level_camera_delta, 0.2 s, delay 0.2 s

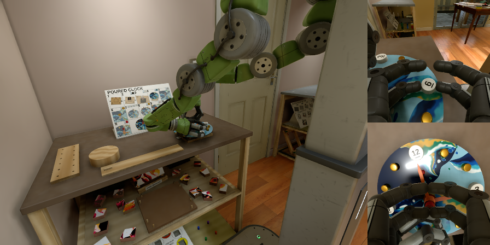R 24 303 845, -5 100 9, 96 3 27, 0, tips 18 -7 130, 18 6 130, -18 8 123, -18 -7 123. L 85 312 754, 92 30 27, 28 0 -96, 9, tips 18 14 130, 18 -11 131, -18 -18 131, -18 18 131. Base. Camera 1211, -2 34 94, 100 5 0

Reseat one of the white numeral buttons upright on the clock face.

R508525499502500498500t500502499i500497499m500496506r500503507 L499501501500500500491t500494500i500506500m500501500r500500500 B500500500
